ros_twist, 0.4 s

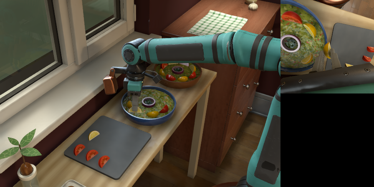R 552 107 95, -9 13 -99, -59 80 15, 19. Camera -127 819 885, 54 -59 -60, -73 -68 0

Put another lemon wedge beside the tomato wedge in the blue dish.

twist: {linear: {x: -0.024, y: -0.193, z: -0.001}, angular: {x: -0.02, y: 0.01, z: -1.36}}
gripper: {position: 0.018}
